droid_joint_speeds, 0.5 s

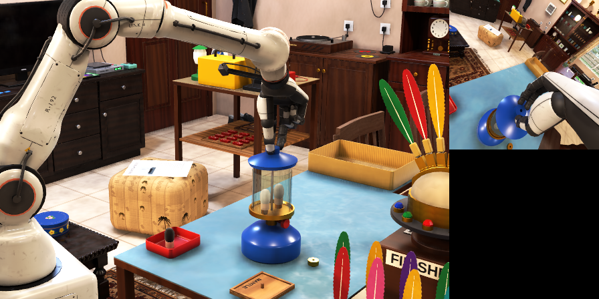R joints 9 23 84 17 59 -77, 727 4 1078, 0 0 -100, 81 58 0, 25, tips 21 42 176, 34 90 178, 8 87 177, -14 61 79, -31 59 72. Torso joints 521. Camera -313 -1223 1549, 56 77 -29, 81 -59 0

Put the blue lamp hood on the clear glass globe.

[0.00, 0.03, 0.07, 0.08, -0.10, -0.05, 0.92, 0.000, 0.000, 0.000, 0.001, -0.002, 0.000, -0.001, 0.001, 0.002, 0.000, 0.000, 0.000, 0.000, 0.000, 0.000, 0.000]
